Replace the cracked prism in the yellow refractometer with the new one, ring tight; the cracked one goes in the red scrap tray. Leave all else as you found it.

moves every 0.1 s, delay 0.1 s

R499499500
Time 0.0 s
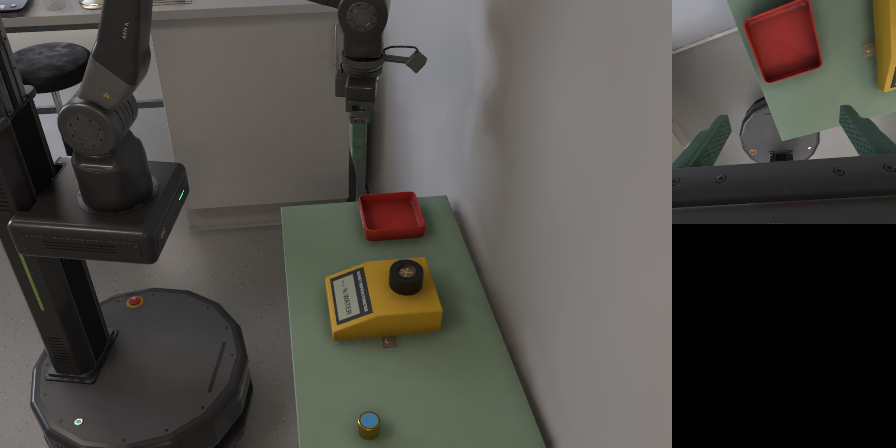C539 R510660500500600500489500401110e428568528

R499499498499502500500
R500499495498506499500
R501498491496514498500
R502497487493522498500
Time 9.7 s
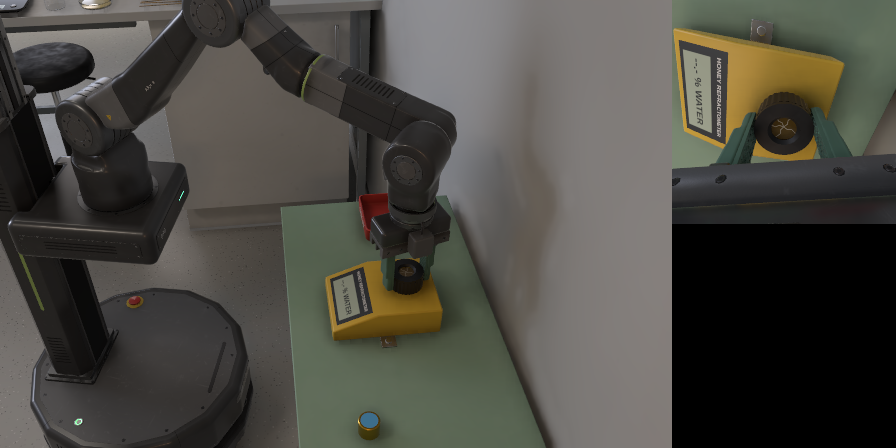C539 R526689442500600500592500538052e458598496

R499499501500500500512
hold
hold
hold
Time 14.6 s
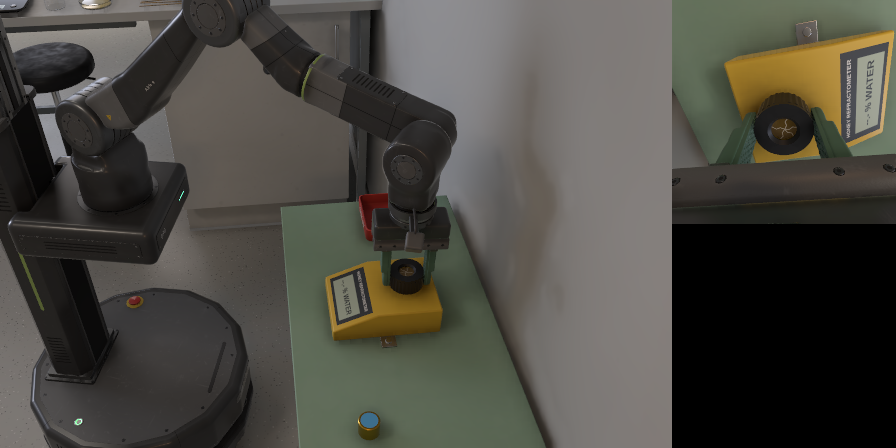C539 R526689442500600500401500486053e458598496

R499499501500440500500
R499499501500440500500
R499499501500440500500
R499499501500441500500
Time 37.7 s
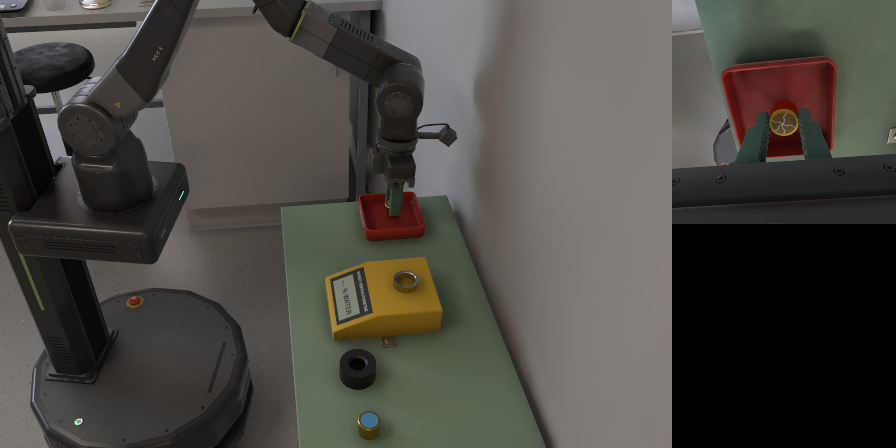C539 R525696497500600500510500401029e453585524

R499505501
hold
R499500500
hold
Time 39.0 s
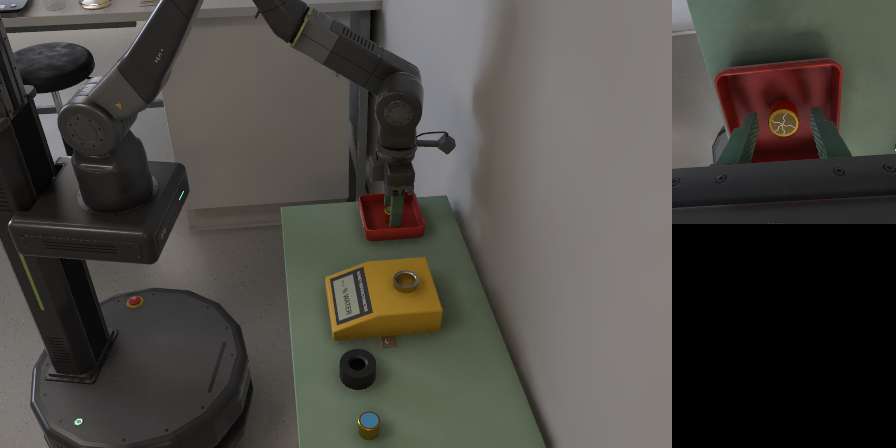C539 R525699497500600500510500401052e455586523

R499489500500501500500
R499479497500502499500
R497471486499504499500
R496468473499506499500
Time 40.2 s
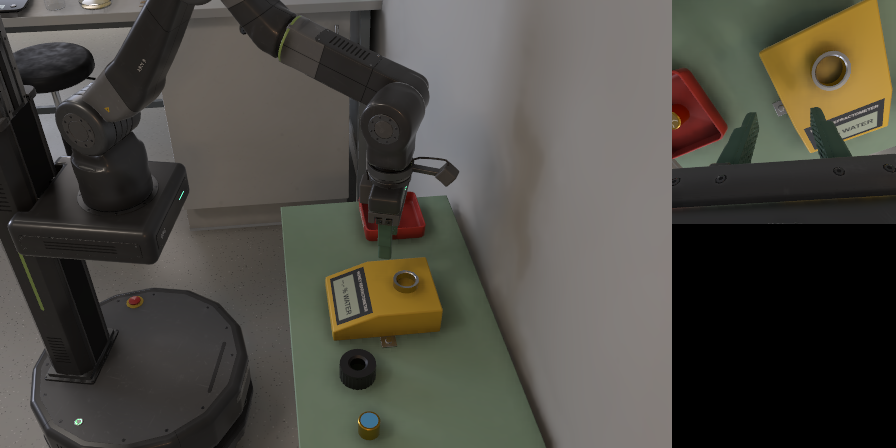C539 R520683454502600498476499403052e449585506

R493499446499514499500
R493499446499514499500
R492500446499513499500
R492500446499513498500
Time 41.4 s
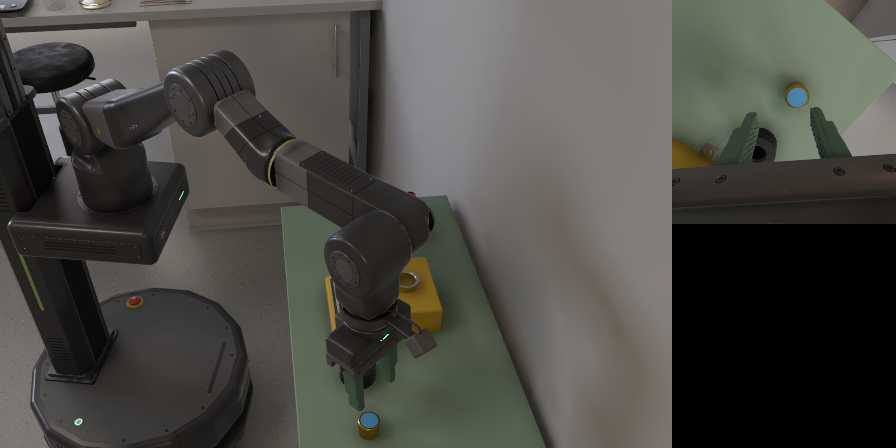C539 R510689386506600494430500428052e453618467

R499508495
hold
hold
R499499501
hold
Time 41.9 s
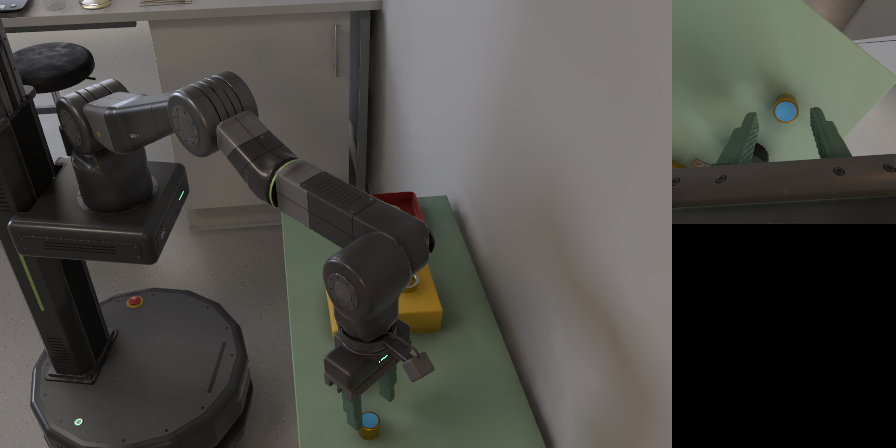C539 R510692383506600494429500429052e454625463

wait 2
R499498502
hold
R499499502
hold
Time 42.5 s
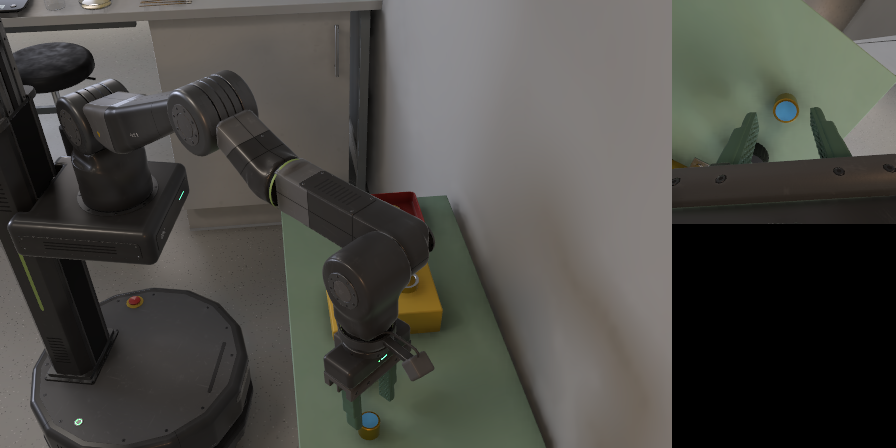C539 R510692384506600494429500429052e454624463

hold
R499504501
R498510500
R498514500
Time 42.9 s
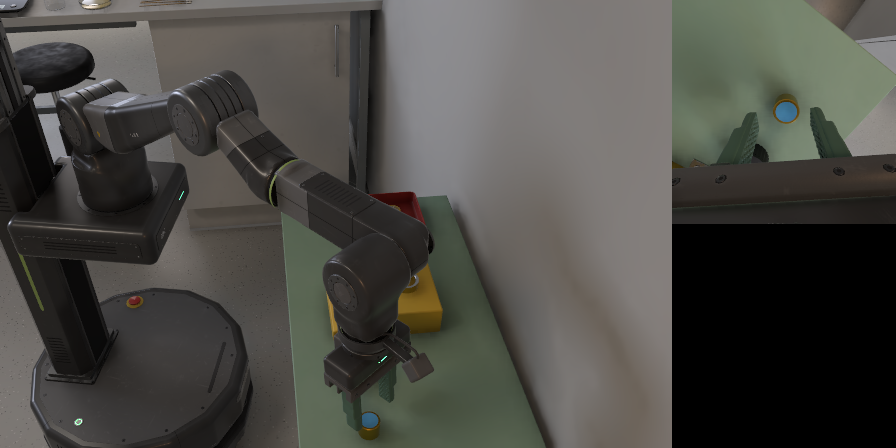C539 R510693384506600494429500429052e454624463

R498513500
R499510501
R499507501
hold
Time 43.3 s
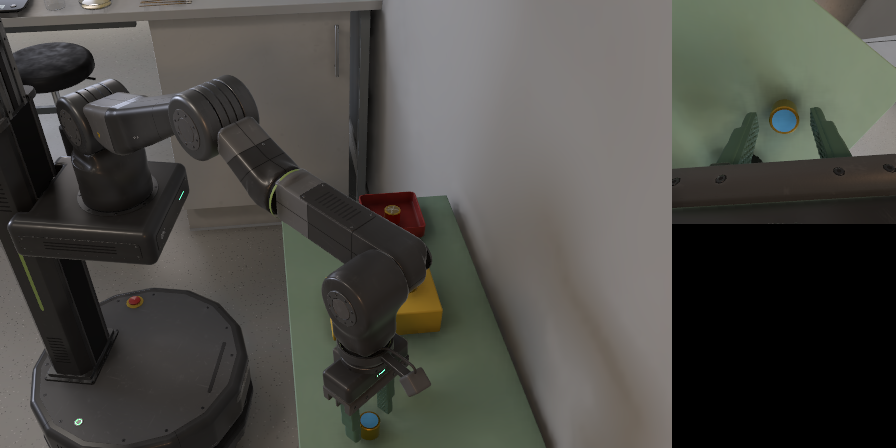C539 R510699383506600494429500429052e454626463

R499501501
hold
hold
R499498501500501500472
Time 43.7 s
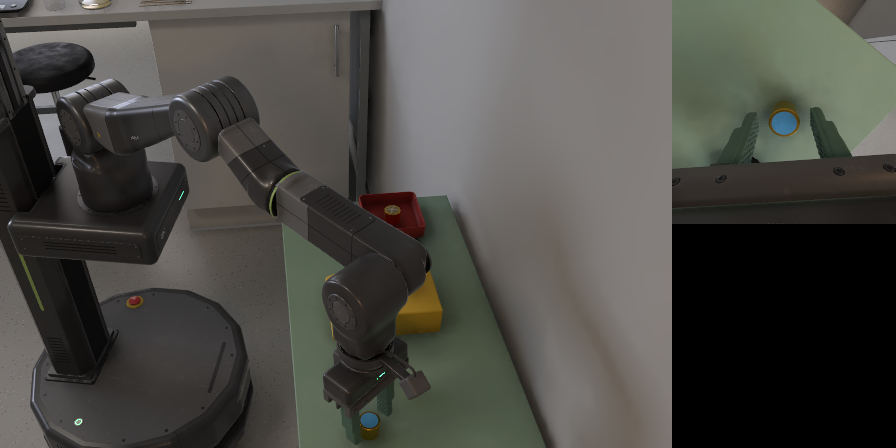C539 R510700383506600494429500429052e455626463

hold
hold
hold
hold
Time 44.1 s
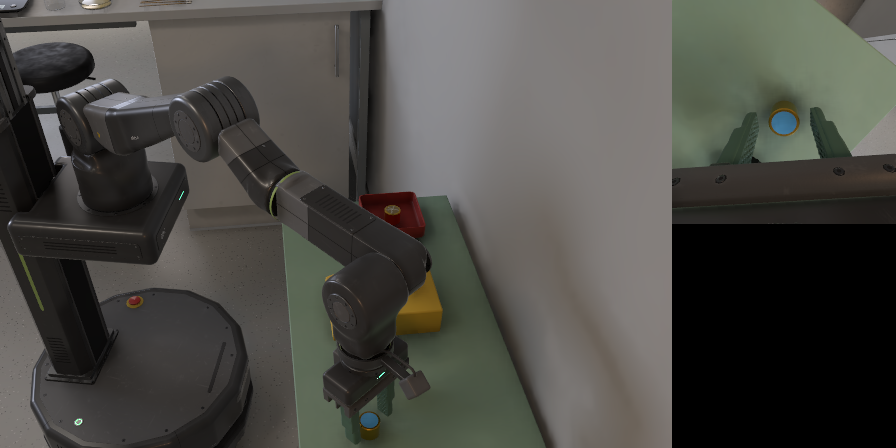C539 R510700383506600494429500430044e455626462

hold
R499498502
R499490502
R500480504499500500493
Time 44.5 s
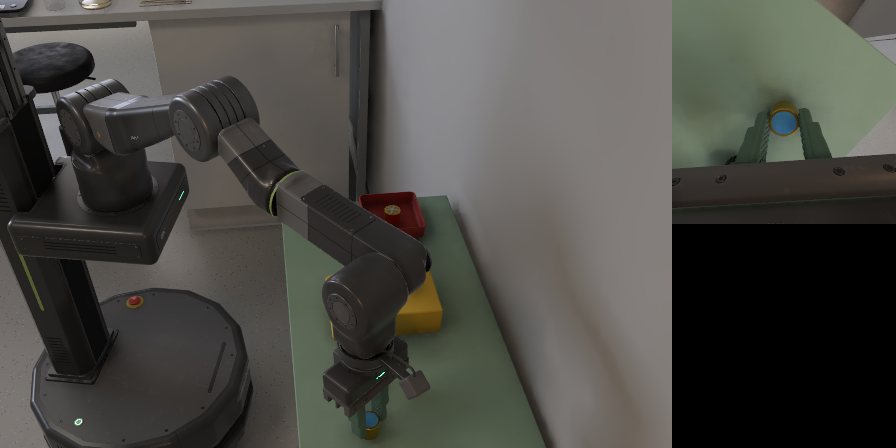C539 R510699384506600494429500430029e455626463

R503470512499500500504
R505465523
R508467534
R510474542
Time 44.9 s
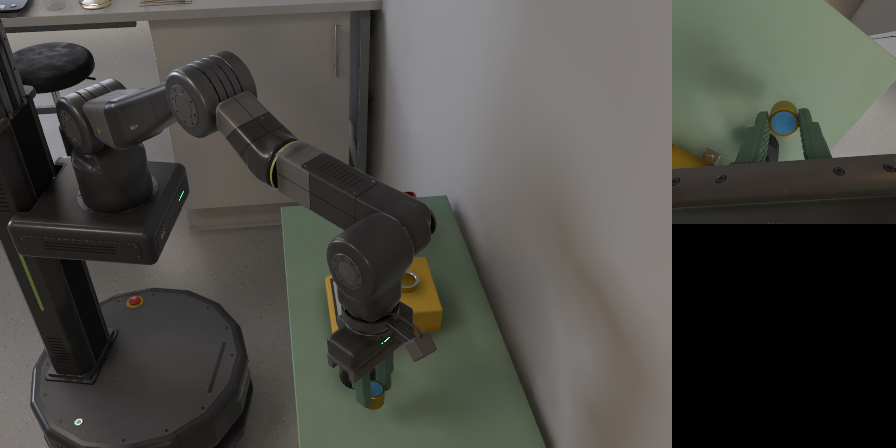C539 R512687390506600493429500430029e454619467

R512482547
R512487549
R512491549
R512493549
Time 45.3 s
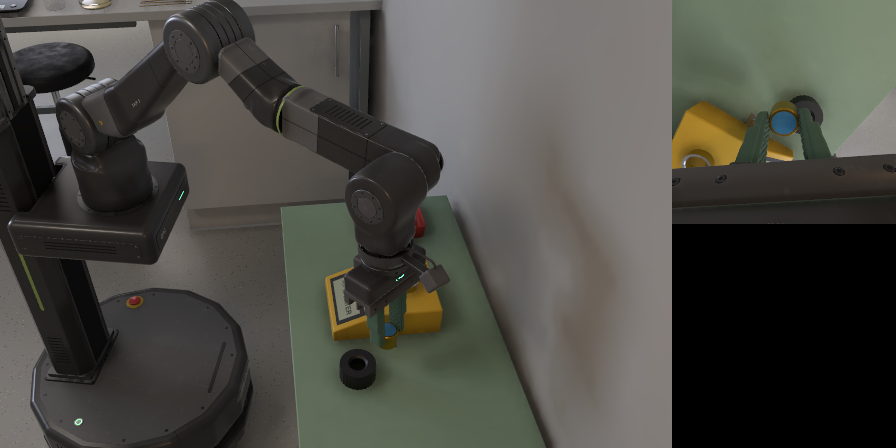C539 R517681409506600493429499430029e453604479

R513495550
R512496550
R512498548
R510500543
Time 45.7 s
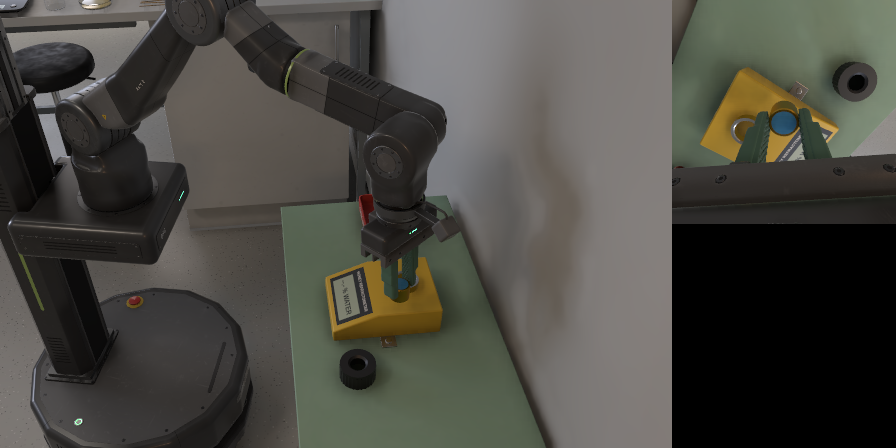C539 R523679430506600493429499430029e453595492

R508502532
R504503520
R502502510
hold
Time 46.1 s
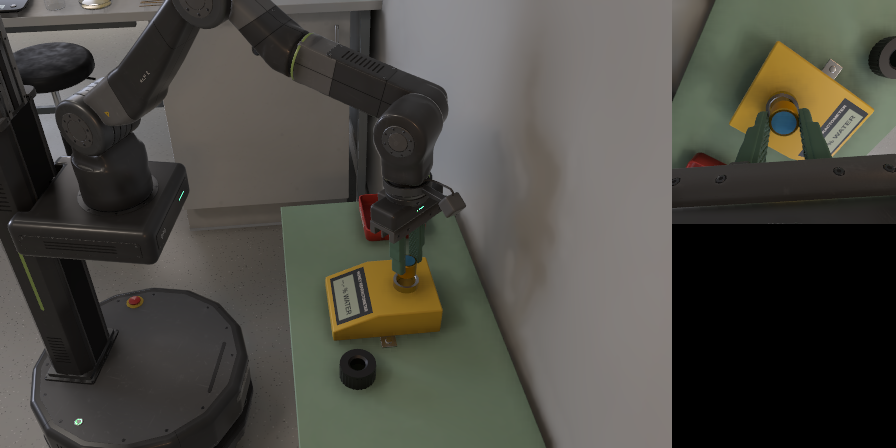C539 R526680442506600494429499430029e453592499

hold
hold
R499505500
R499510500
R499512501
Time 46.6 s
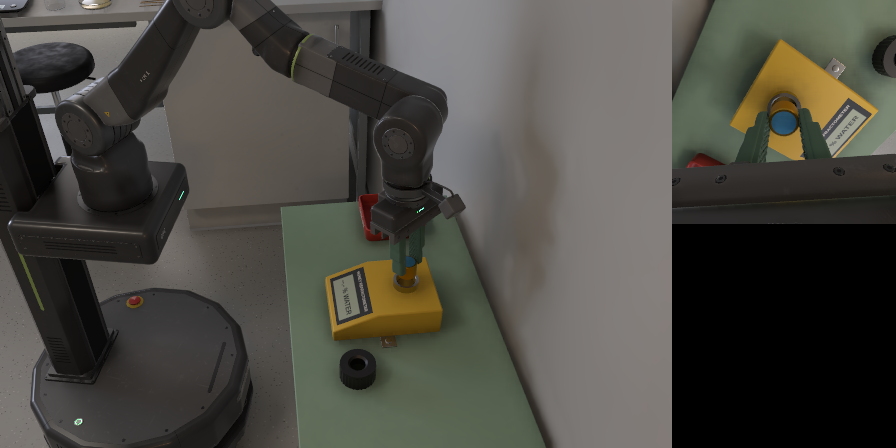C539 R526682442506600494429500430029e454592499

R499509501
R499508501
R499507501
R499504501
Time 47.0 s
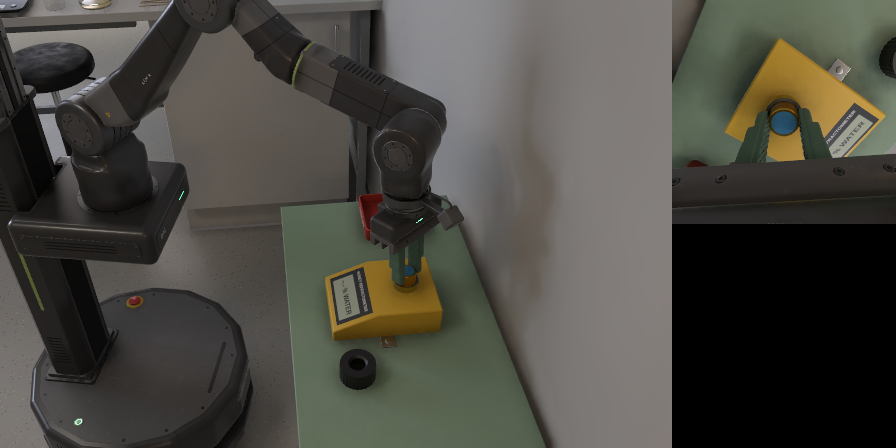C539 R526687442506600494429500430029e455593498

hold
R499500501
hold
R499500501500500500540
R499500501500500500540
R499500501500500500540
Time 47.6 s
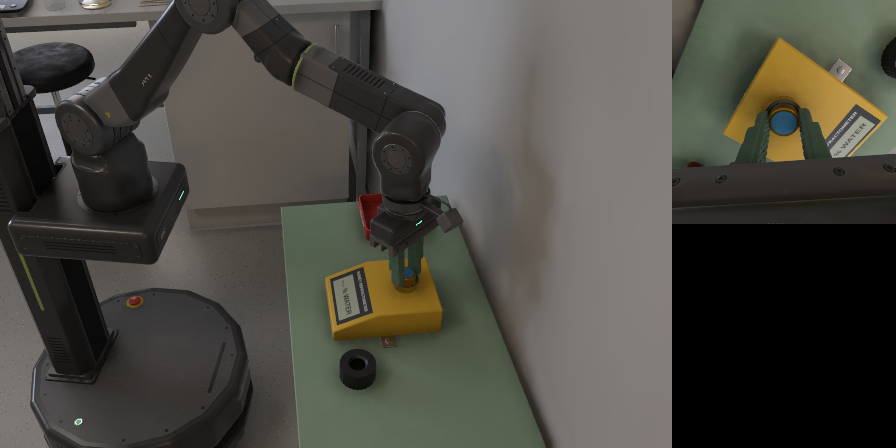C539 R526687442506600494429500430029e455593498

R499500501500500500540
R499499501500500500522
hold
R499497501500499500500
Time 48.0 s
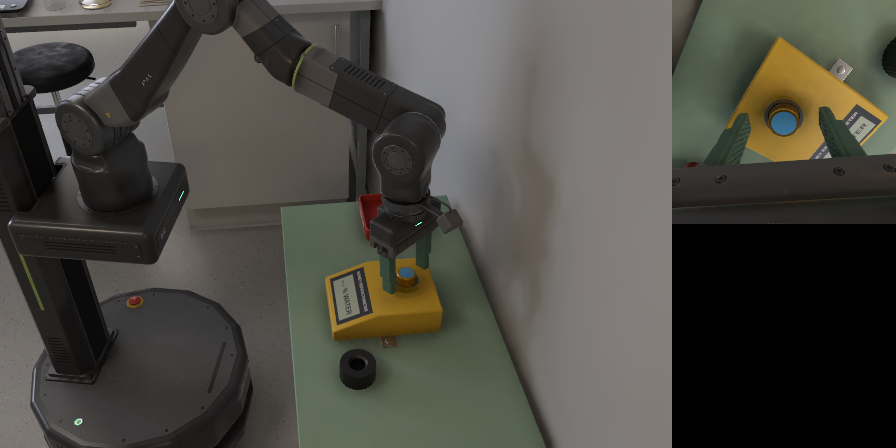C539 R526688442506600494429500430069e455594498

R499489500500494500500
R498480497500488501500
R491477487499478502500
R484481474499469503500
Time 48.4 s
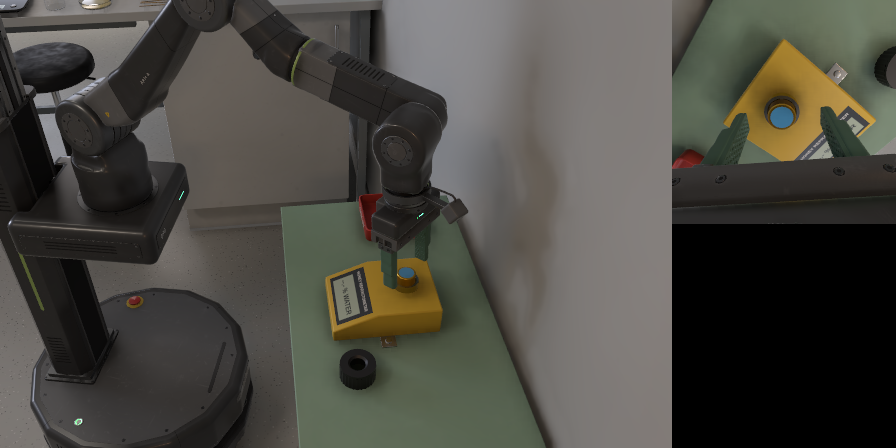C539 R526682441506600495438499421072e454593498

R478488462500464503500
R475496456501462503500
R473503453501461503500
R473508454500461503500
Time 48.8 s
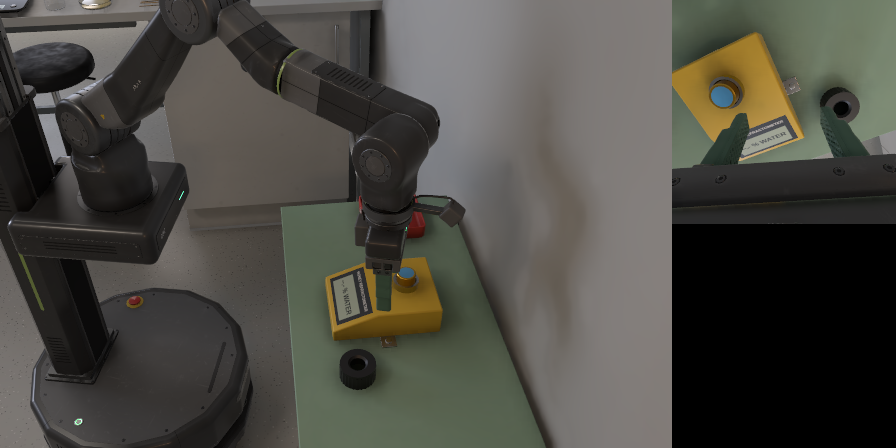C539 R516679424503600497487498401072e451594490

R476518460500462502500
R481526469501465502500
R488526481501473502500
R495520492500482501500
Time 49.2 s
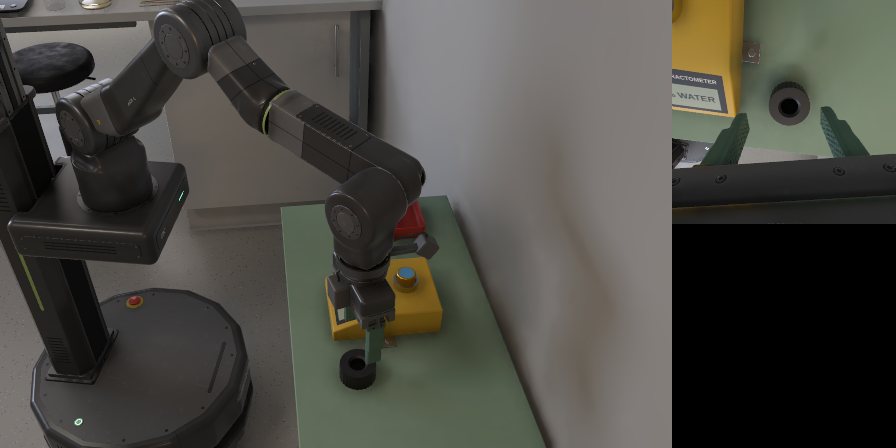C539 R507687408500600500539500408072e450602479

R498510499
hold
R499499502500500500500
hold
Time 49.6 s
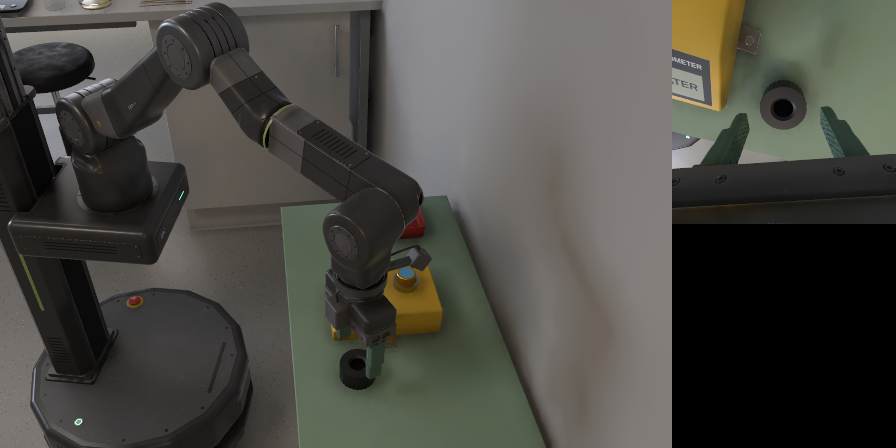C539 R507691407500600500549500413072e451605476

R500500501
R499507501
R499515502
R499520502
R500520501
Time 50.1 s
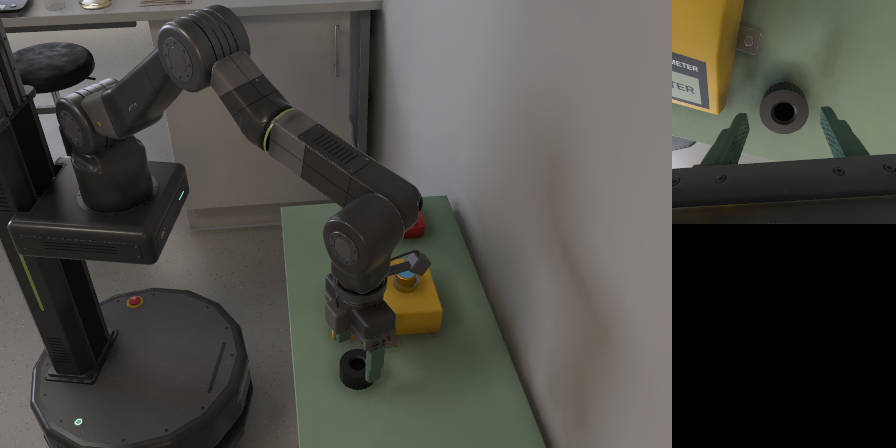C539 R507695407500600500549500413072e452606476

R499516501
R499511501
R499505501
hold
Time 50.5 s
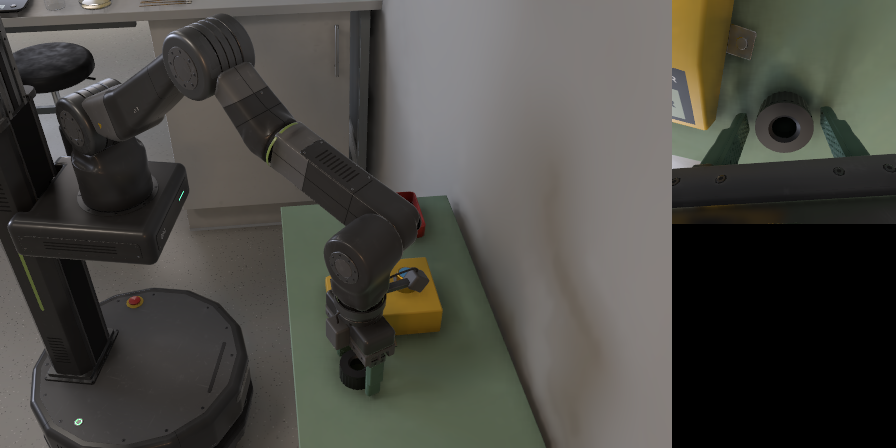C539 R507702407500600500549500413072e453608475

hold
R499498501500499500470
hold
hold
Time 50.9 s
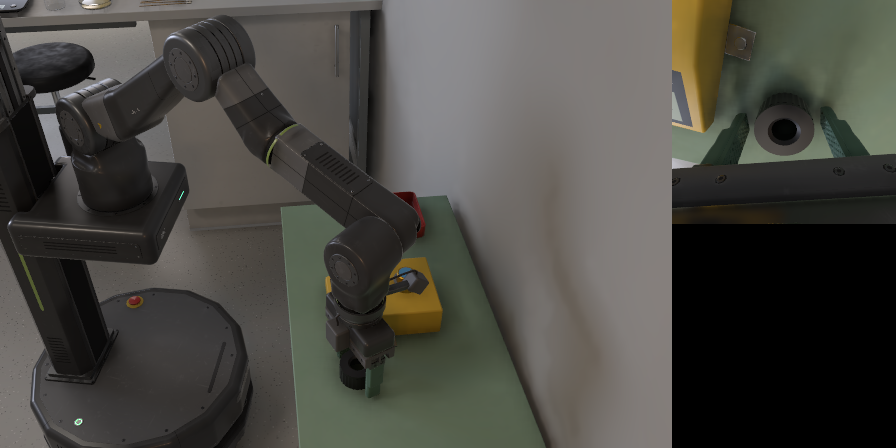C539 R507703407500600500549500413072e453609475

hold
hold
hold
R499497501
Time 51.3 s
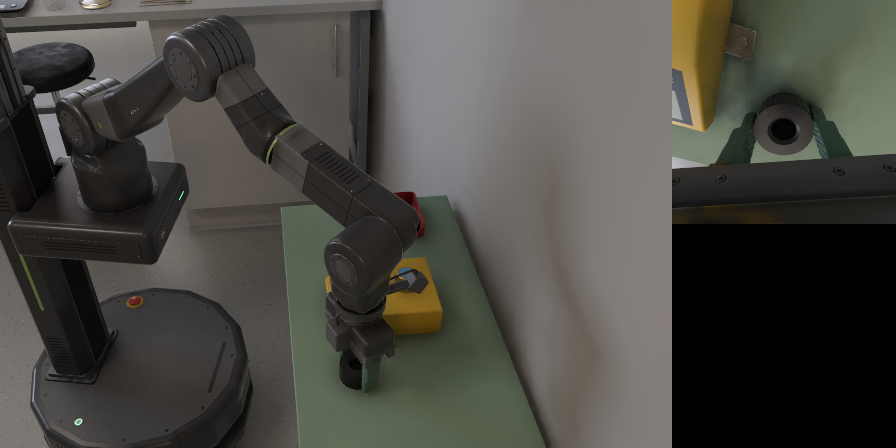C539 R507703407500600500550501413053e453609475

R500489501499495500500
R501477503499487500500
R504464509500475499500
R507456516500465500500
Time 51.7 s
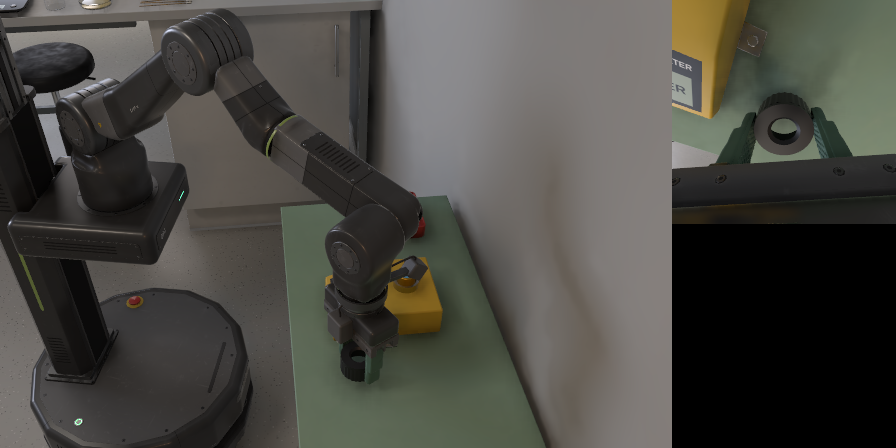C539 R507697408500600500561500420053e453607476

R513459527500459500500
R519467537500457500500
R524477545500457500500
R525486548500457500500
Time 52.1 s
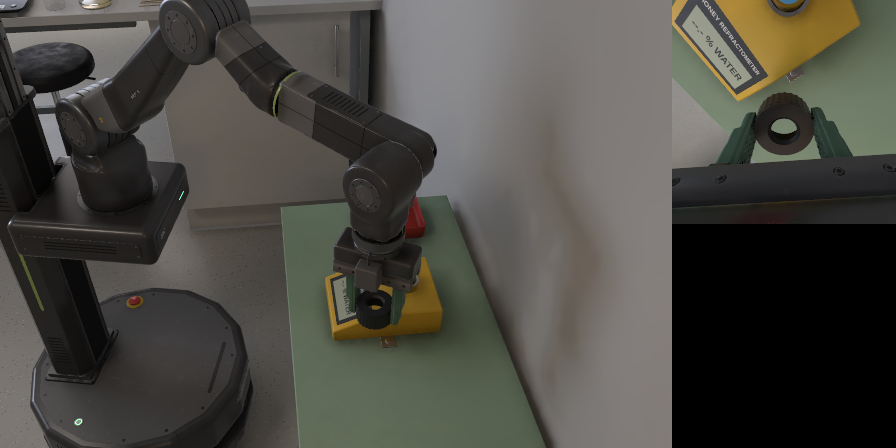C539 R514681420500600500595500469053e452599484

R525494547501458500500
R522499543501461500500
R516505532500470500500
R510508520500481499500
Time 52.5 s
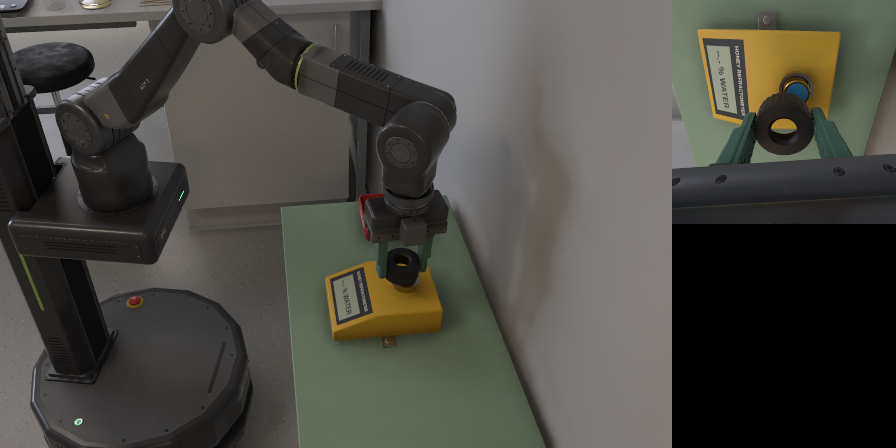C539 R525679439500600500596500527053e455595494

R504506509500491499500
hold
R499499501500500500500
hold
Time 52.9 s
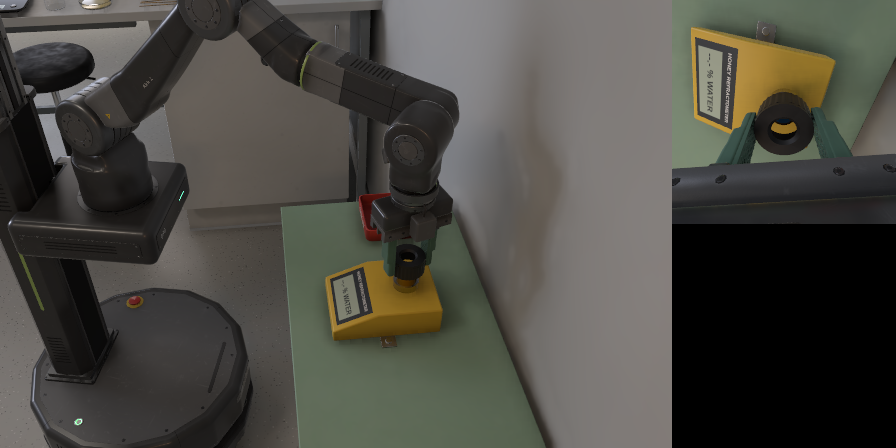C539 R526682442500600500592500539053e456595497

R499500501
R499505500
R499510500
R499512500
R499510501
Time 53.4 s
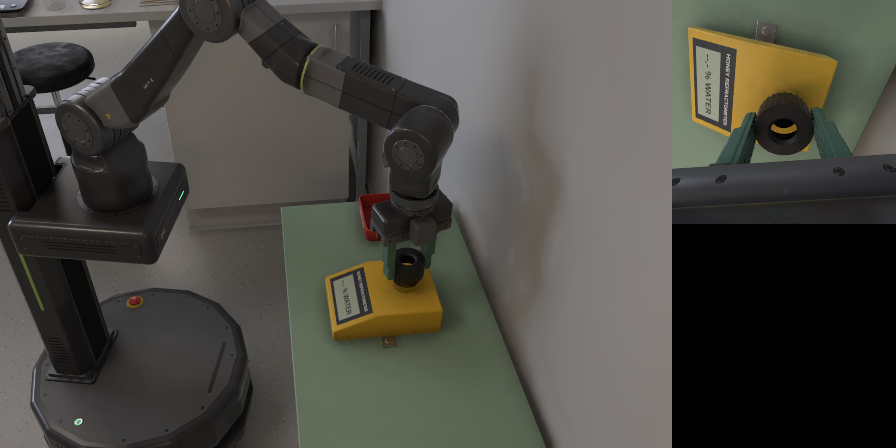C539 R526684442500600500592500539053e457596496

R499508501
R499506501
R499503501
hold
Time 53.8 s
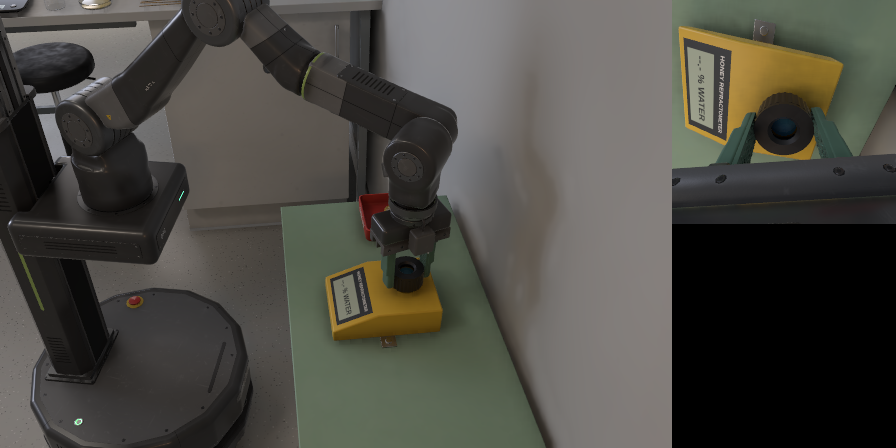C539 R526688442500600500592500539053e458597496

hold
R499500501500513500500
R499500501500529500500
R499500501500544500500
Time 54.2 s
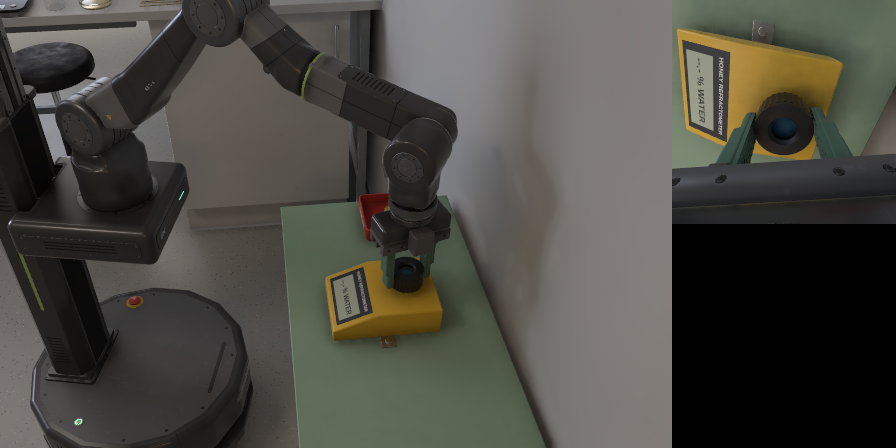C539 R526688442500600500595500532053e458597496

R499500501500554500500
R499500501500559500500
R499500501500560500500
R499500501500559500500
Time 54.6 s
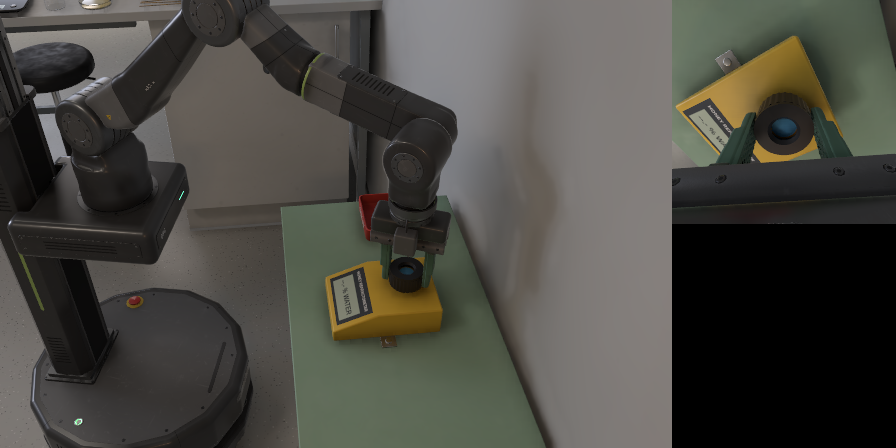C539 R526688442500600500592500460053e458597496

R499500501500559500500
R499500501500560500500
R499500501500560500500
R499500501500560500500
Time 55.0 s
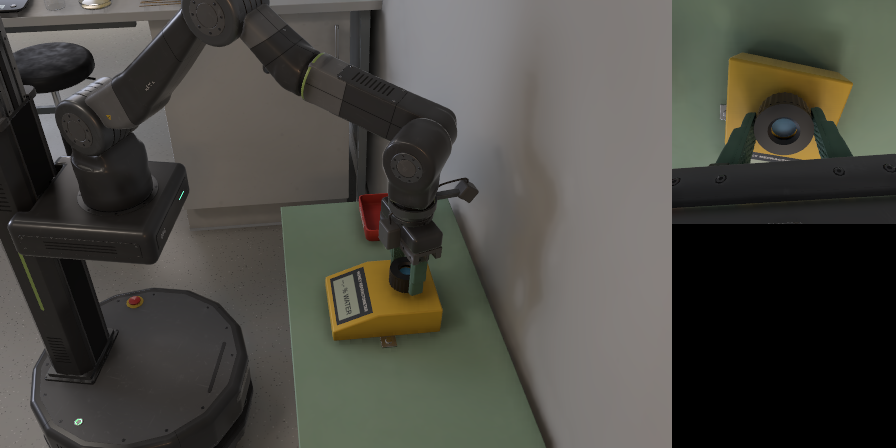C539 R526688442500600500528500404053e458597496

R499500501500560500500
R499500501500560500500
R499500501500560500500
R499500501500560500500
